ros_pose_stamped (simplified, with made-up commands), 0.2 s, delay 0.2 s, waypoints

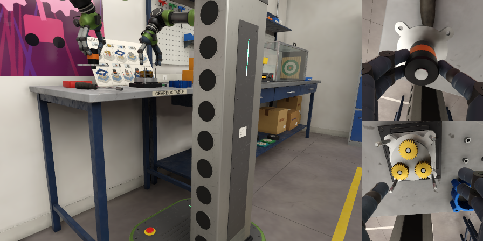R 406 -91 977, -1 -1 -100, 3 -100 1, 90, tips 0 -54 145, 12 53 146, -12 53 147. L 377 225 1002, 0 0 -100, 28 -96 0, 32, tips 0 25 145, 12 -24 146, -12 -25 146. Base. Camera -528 671 918, 67 -72 -20, -73 -68 1
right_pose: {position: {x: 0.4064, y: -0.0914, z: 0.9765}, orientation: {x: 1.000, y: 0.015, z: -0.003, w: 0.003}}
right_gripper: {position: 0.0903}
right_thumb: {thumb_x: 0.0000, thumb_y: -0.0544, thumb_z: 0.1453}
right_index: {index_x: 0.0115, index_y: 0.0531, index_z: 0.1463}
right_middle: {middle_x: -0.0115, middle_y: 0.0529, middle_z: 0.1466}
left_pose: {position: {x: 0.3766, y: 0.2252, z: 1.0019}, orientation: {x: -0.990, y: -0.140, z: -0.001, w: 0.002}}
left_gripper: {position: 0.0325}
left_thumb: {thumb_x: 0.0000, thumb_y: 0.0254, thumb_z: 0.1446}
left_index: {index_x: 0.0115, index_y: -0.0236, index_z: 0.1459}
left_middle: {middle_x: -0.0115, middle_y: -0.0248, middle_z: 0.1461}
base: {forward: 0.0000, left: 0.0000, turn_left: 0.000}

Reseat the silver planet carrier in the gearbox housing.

right_pose: {position: {x: 0.4223, y: -0.0727, z: 0.9760}, orientation: {x: 1.000, y: 0.009, z: 0.002, w: -0.001}}
right_gripper: {position: 0.0904}
right_thumb: {thumb_x: 0.0000, thumb_y: -0.0545, thumb_z: 0.1453}
right_index: {index_x: 0.0115, index_y: 0.0534, index_z: 0.1463}
right_middle: {middle_x: -0.0115, middle_y: 0.0535, middle_z: 0.1465}
left_pose: {position: {x: 0.3757, y: 0.2249, z: 1.0037}, orientation: {x: -0.990, y: -0.140, z: -0.002, w: 0.001}}
left_gripper: {position: 0.0190}
left_thumb: {thumb_x: 0.0000, thumb_y: -0.0025, thumb_z: 0.1329}
left_index: {index_x: 0.0115, index_y: -0.0001, index_z: 0.1362}
left_middle: {middle_x: -0.0115, middle_y: -0.0002, middle_z: 0.1363}
base: {forward: -0.0005, left: 0.0003, turn_left: 0.000}
